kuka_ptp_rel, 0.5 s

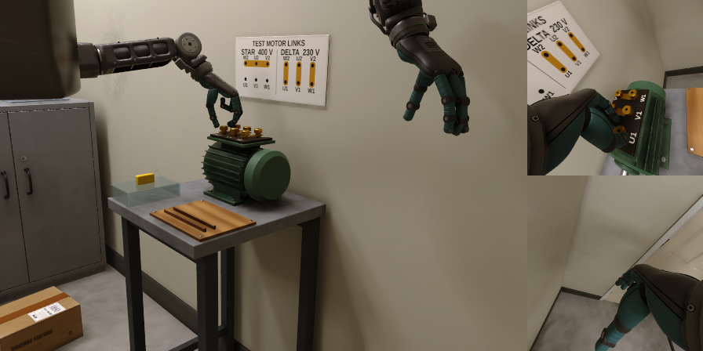R joints 106 -6 -127 50 -76 100 -40, 629 -67 277, 3 3 -100, -7 -100 -3, 96, tips 15 -12 123, 21 106 124, 4 106 125, -13 107 122. L joints 1 66 8 88 87 -67 -38, 504 540 195, 1 1 -100, -87 50 0, 23, tips 26 -29 124, 22 -71 126, 5 -62 123, -10 -42 57. Torso joints 358. Base. Camera 31 -580 370, 46 85 -26, 88 -47 2

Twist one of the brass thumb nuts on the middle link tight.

R: PTP_REL {A1 -0.12, A2 -0.12, A3 -0.02, A4 -0.21, A5 -0.02, A6 -0.04, A7 -0.04}
L: PTP_REL {A1 -4.28, A2 -3.25, A3 1.28, A4 17.36, A5 -37.15, A6 -2.50, A7 61.84}
L: GRIP(31.2)
L: SET_thumb({thumb_x -6.0, thumb_y -2.1, thumb_z 1.1})
L: SET_index({index_x 1.5, index_y 4.5, index_z 0.7})
L: SET_middle({middle_x 1.5, middle_y 1.3, middle_z 0.8})
L: SET_ring({ring_x 0.1, ring_y 1.7, ring_z 5.5})
SET_torso({t1 0.8})
